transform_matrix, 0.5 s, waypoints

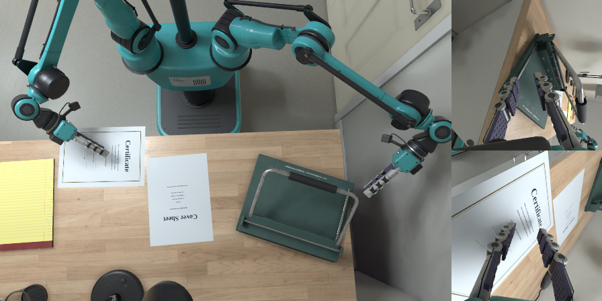R 449 -277 955, 38 59 -72, 45 56 69, 44. L 614 593 1006, 59 -59 -54, 38 -39 84, 30. Camera 665 144 2076, -17 0 -98, 4 100 -1
right matrix: -0.810 0.450 0.376 0.449 0.584 0.562 0.585 -0.277 0.052 0.694 -0.718 0.955; gripper: 0.044
left matrix: 0.707 0.383 0.594 0.614 0.707 -0.387 -0.592 0.593 0.003 0.839 -0.544 1.006; gripper: 0.030

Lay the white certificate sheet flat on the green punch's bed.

right matrix: -0.663 0.460 0.591 0.334 0.712 0.143 0.687 -0.302 0.232 0.876 -0.422 0.961
left matrix: 0.707 0.383 0.594 0.615 0.707 -0.388 -0.591 0.593 0.004 0.839 -0.545 1.006
